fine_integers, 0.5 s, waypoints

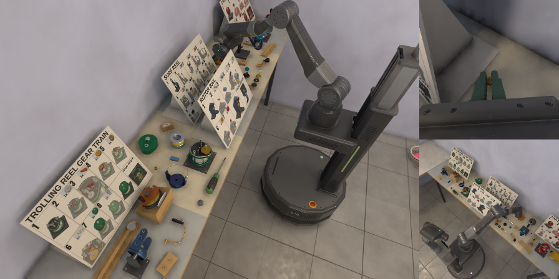R 771 -124 850, 55 48 -68, 66 -75 1, 8. Base. Camera 228 1155 1822, 24 -59 -77, -92 -39 0
77137,-12432,85046,-24762,-9416,-10824,797,0,0,0

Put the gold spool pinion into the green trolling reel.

74312,-13685,89528,-23991,-15076,-9537,5,-14,-10,0
